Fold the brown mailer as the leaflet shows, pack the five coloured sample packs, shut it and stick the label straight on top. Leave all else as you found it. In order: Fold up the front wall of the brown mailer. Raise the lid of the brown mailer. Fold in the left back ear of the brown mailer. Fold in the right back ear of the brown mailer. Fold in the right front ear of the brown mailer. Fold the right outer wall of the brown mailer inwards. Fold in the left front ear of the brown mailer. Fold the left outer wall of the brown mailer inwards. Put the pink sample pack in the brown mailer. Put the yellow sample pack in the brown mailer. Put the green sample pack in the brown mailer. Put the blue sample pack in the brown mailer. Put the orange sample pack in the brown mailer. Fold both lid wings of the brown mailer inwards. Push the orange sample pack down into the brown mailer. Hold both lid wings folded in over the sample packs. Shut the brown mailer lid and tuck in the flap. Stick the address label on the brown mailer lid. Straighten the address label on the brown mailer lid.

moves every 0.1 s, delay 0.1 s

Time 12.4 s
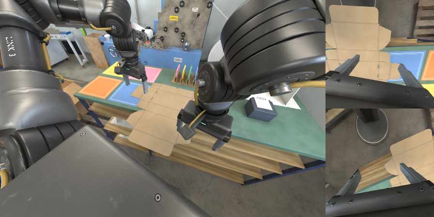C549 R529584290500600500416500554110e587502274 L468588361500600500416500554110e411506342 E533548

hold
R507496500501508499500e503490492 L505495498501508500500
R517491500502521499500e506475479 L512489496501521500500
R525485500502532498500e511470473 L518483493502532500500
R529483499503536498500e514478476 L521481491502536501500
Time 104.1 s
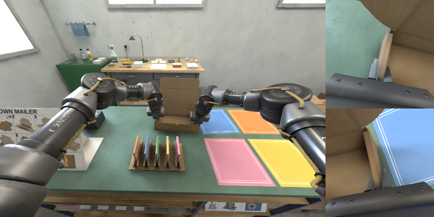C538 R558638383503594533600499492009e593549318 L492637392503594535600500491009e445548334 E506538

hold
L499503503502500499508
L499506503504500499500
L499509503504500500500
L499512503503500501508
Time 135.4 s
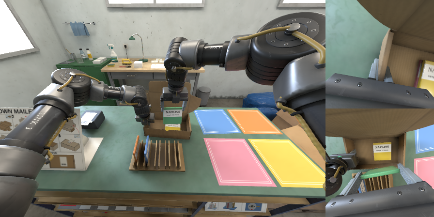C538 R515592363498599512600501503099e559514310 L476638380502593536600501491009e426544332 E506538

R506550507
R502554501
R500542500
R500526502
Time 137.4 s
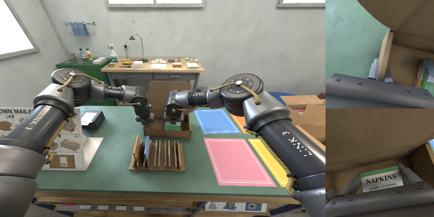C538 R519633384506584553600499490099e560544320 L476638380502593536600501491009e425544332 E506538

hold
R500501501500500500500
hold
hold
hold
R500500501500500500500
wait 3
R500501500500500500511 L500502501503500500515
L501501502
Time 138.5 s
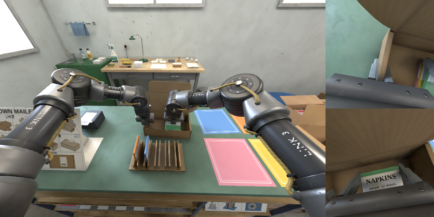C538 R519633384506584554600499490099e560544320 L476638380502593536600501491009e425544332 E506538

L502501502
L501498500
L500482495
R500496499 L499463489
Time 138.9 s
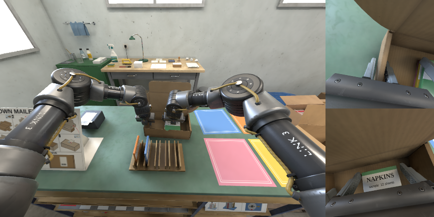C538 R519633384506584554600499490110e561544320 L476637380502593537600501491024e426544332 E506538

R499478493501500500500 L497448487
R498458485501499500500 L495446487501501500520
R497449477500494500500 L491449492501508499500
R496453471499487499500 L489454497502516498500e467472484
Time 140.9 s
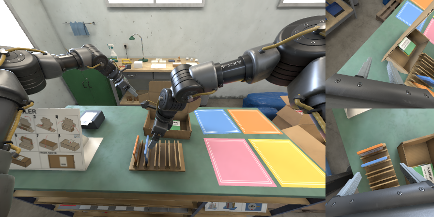C538 R489602326465594504508498600110e570513311 L459589399552583522541498409044e402526322 E506538

hold
hold
hold
R500500499500500500500
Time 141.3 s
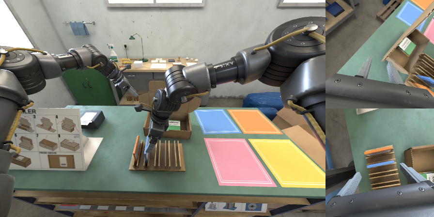C538 R486603324466594500500500600110e567514310 L459589399551583522542498409044e402526321 E506538

R500500500 L499500500
R500500500 L499500499
R501500499 L498499498
hold
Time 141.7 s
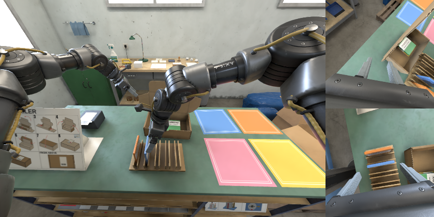C538 R486603324466594500500500600110e568514311 L459589399552583522542498409044e402526321 E506538

hold
hold
hold
R495515501500501500500
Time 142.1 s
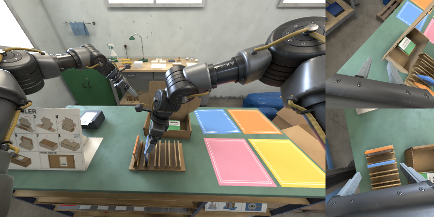C538 R487603323466594500500500600110e568514311 L458589398551583522542498409044e401526321 E506538

R489529501500502500500
R487536500500502500500
R489529500500501500494
R493521500
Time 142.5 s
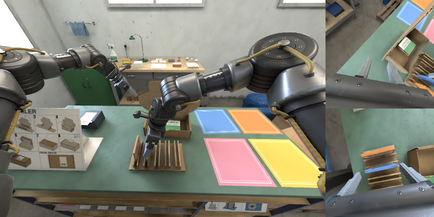C538 R483612324466594500502500600110e564520313 L458589398551583522542498409044e401526321 E506538

R496513500
R499506500
R500502500
hold
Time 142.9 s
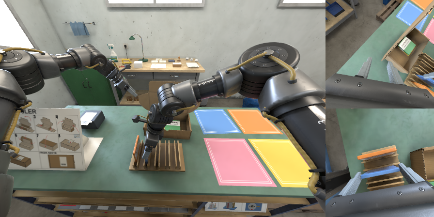C538 R481617324466594501502500600104e561524315 L458589398551583522542498409044e401526321 E506538

R500500500500500500490
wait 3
R500500500500500500492
hold
hold
R500477499
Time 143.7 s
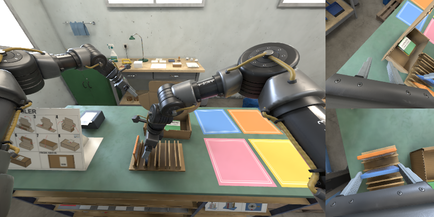C538 R481617324466594501502500600099e561524315 L458589398551583522542498409044e401526321 E506538

R500454500e506467487
R502437502e509457482
R505441504500502500500e509462482
R509454511499511499500
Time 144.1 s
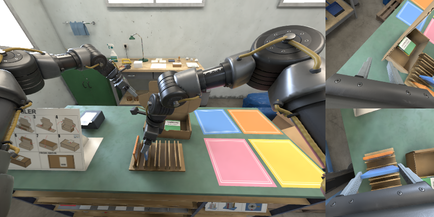C538 R482604324466594501502500600099e563515311 L458589398552583522542498409044e401526321 E506538

R515471518497521498500
R520487525496529497500
R524495529496532496500
R525499530496533496500
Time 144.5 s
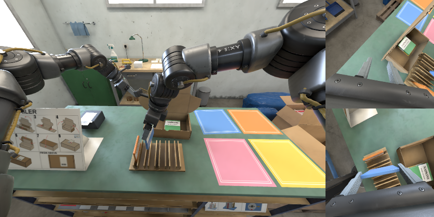C538 R486591330468595506524502597099e567508307 L458589398551583522542498409044e401526321 E506538

R526501530496534496500
R526501530496533496500
R526501531496533496500
R526500531496533496500
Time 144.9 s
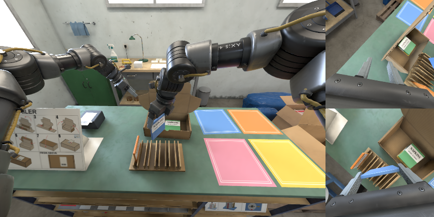C538 R496591342477597512564505577099e568509308 L458589398551583522542498409044e401526321 E506538

R526500531496534495500
R526500530496533495500
R525501530496533496500
R524502529497533496500
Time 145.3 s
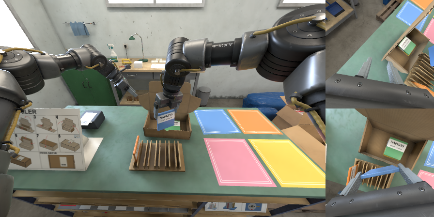C538 R506591353488598514591505542099e565510309 L458589398551583522542498409044e401526321 E506538

R524505528497533496500
R521515523497527496500
R517528518497521497500
R510544509499512498500
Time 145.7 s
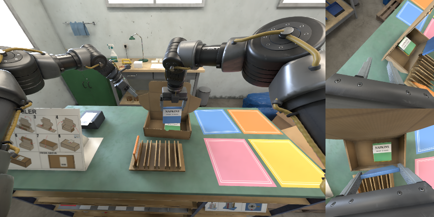C538 R515593364498599512600501501099e558515311 L458589398551583522542498409044e401526321 E506538

R505552502e504529512
R501544500e505523509
R501526502
R500512508504500500500
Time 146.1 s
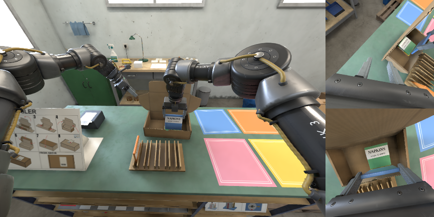C538 R517610366502599510600499491099e558526315 L458589398551583522542498409044e401526321 E506538

R501507512507500499500
R502508519511500499500
R503514524514500499500
R503521527516500498500
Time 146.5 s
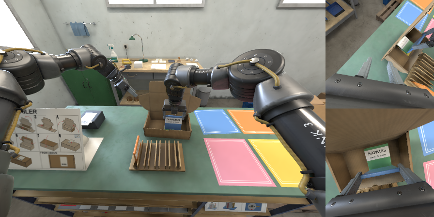C538 R518613371502598518600500491099e559528317 L458589398552583522542498409044e401526322 E506538

R503527526516500498500
R502533523516500498500
R502533519516500499500
R502528514515500498500
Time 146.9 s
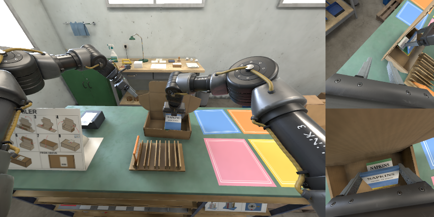C538 R518620380504593536600500490100e560533318 L458589398551583522542498409044e401526321 E506538

R502524509513499498500
R500518506510499499500
R501515503507500500500
R500509502505500500500
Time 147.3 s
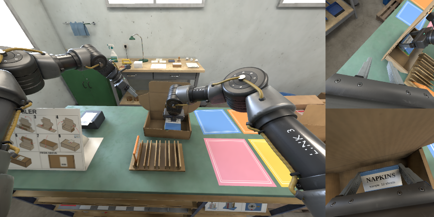C538 R519629384505586551600500491100e560540319 L458589398551583522542498409044e401526321 E506538

hold
hold
R500501500
hold
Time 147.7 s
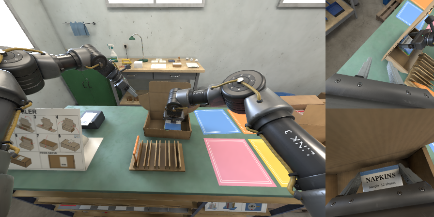C538 R519631385505584554600500490099e560541319 L458589398551583522542498409044e401526321 E506538

R500500500500500500500
hold
hold
hold
R500500500500500500500
hold
hold
hold
R500500500500500500511
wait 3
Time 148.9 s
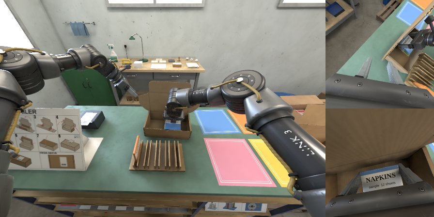C538 R519631384505585553600500490105e560541319 L458589398551583522542498409044e401526321 E506538

R500495498501500500500
R500477492
R499459485501498500500
R496452475500491499500
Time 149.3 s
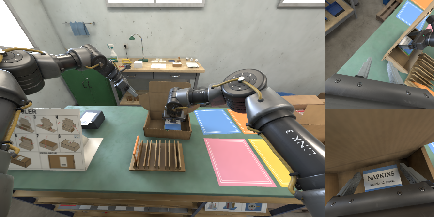C538 R519628383505584554600500490110e561539319 L458589398551583522542498409044e401526321 E506538

R494456466498483498500
R492463459497475497500
R491469456496471497500e530464485
R489473453496468497500
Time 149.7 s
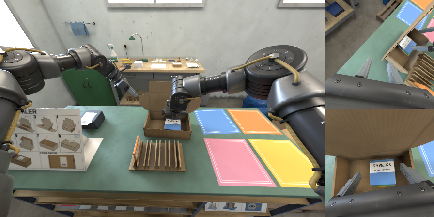C538 R517611372497585553600498509110e569524315 L458589398552583522542498409044e401526321 E506538

R487475453495467497500
R482479454495467497500
R476485458495467497500
R467493461495467497500
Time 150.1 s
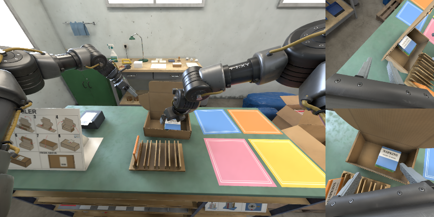C538 R512602355480588544587495549110e579513310 L458589398551583522542498409044e401526321 E506538

R461499464496467496500e486496500
R455503466496466497500e476498502
R454504468496467497500e472501503
R454504468495468497500
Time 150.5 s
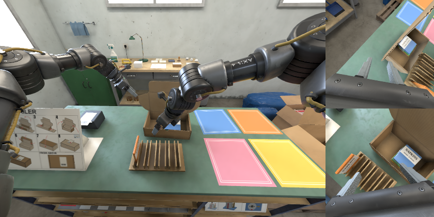C538 R498600340469591528558495581110e575511309 L458589398551583522542498409044e401526321 E506538

R454504467496468497500
R454504467496467497500
R458505470496470497500
R472503481497481498500
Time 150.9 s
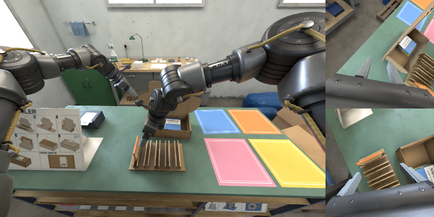C538 R481602328465593509519498598110e562513310 L458589398551583522542498409044e401526321 E506538

R489501492499492500500
hold
hold
hold
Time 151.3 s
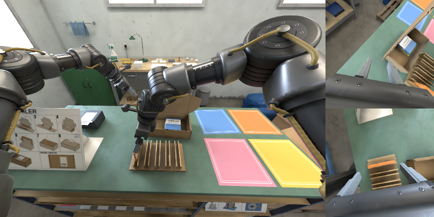C538 R474603323466594501501500600110e556514310 L458589398552583522542498409044e402526321 E506538

R499500500
R498503500
R495517502500501500500
R493530504
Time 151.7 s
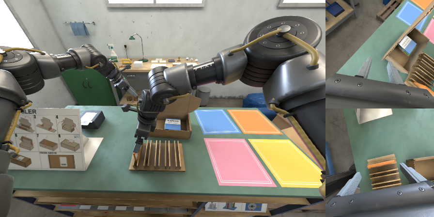C538 R474603323465594501502500600110e556514310 L458589398552583522542498409044e401526321 E506538

R491534503
R491528502500500500494
R492519500
R495512500
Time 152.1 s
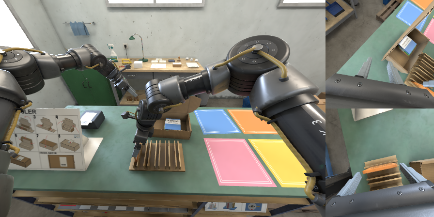C538 R471614324465594501502500600110e551522312 L458589398551583522542498409044e401526321 E506538

R498506499
hold
hold
R500500500500500500490
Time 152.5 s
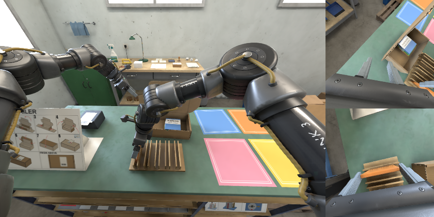C538 R469617325465594501502500600104e549524313 L458589398551583522542498409044e401526321 E506538

hold
hold
hold
R501500500500500500492
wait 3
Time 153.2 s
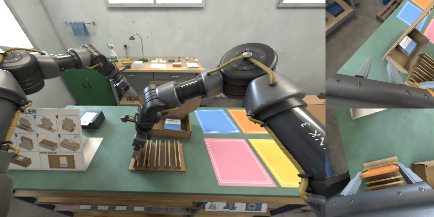C538 R470617325465594501502500600099e549524313 L458589398551583522542498409044e401526321 E506538

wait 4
R501477500
R501455501e505467487
R502438502
R504441502500501499500
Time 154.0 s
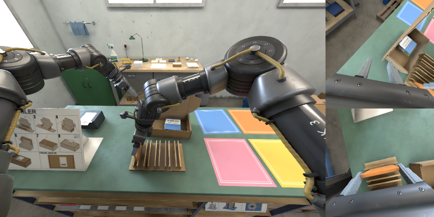C538 R470610325465594501503500600099e551519311 L458589398552583522542498409044e401526321 E506538

R511454509499510499500
R519470518497520498500
R526487525496528497500
R531495528496531496500
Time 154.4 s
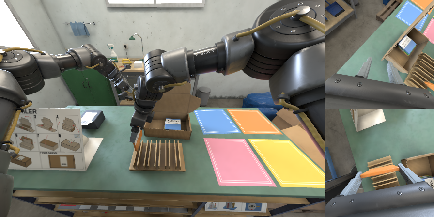C538 R474592328467594504514501599099e555508307 L458589398552583522542498409044e401526321 E506538

R533499529496532496500
R534500530496533496500
R534500530496533496500
R534501530496532496500
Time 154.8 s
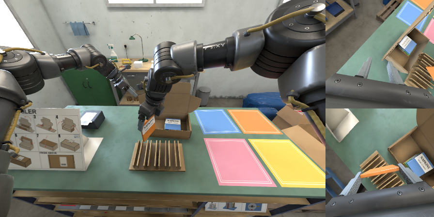C538 R485590339474596510554505584099e560508307 L458589398551583522542498409044e401526321 E506538

R534501530496532496500
R534501530496533496500
R533500530497533495500
R534500530496533495500
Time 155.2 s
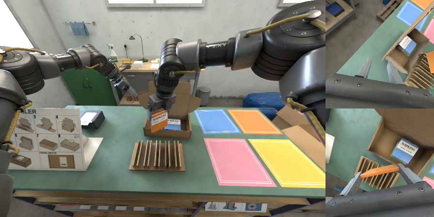C538 R498591350484598514584506554099e561509308 L458589398551583522542498409044e401526321 E506538

R533500529496532496500
R533503529496532496500
R529511525497529496500
R524521520498524496500
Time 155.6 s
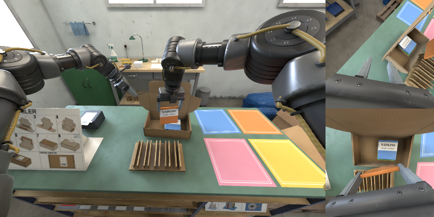C538 R511591362495599512599503513099e559513310 L458589398551583522542498409044e401526321 E506538

R515537510499515498500
R507548502
R502542500500501500500
R501526502e500513505
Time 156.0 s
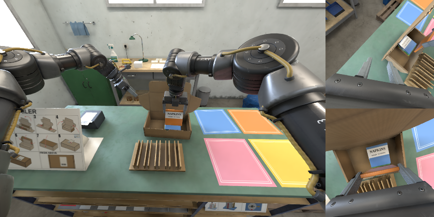C538 R518603367501599510600500490099e557522314 L458589398552583522542498409044e401526321 E506538

R501512508504500500500
R500507512508500499500
R501508518511500499500
R502514524513500498500
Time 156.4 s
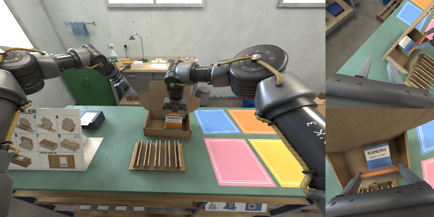C538 R518610370501599514600500490099e558526315 L458589398552583522542498409044e401526321 E506538

R503521527515500498500
R503527527517499498500
R503532523517499499500
R503533519516500499500
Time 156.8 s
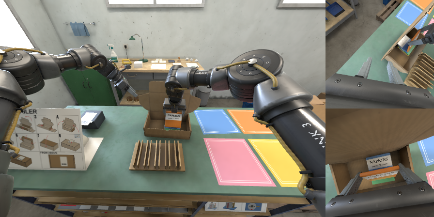C538 R519614379503595532600500490100e559529317 L458589398551583522542498409044e401526322 E506538

R502528515515500499500
R501524509513500498500
R500519505510500499490
R500514503508500499490
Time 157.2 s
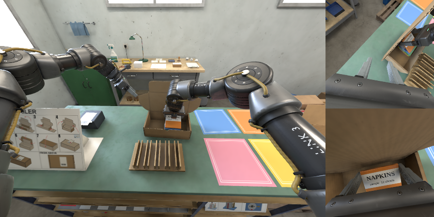C538 R519624384505587548600500490100e560536318 L458589398551583522542498409044e401526321 E506538

R500509502
hold
hold
hold
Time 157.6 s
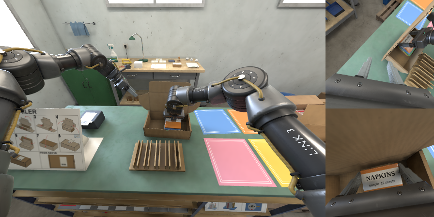C538 R519628385505584554600500490099e560539319 L458589398551583522542498409044e401526321 E506538

hold
hold
R500500500500500500500
hold
hold
hold
R500500500500500500500
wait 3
R500500500500500500511
hold
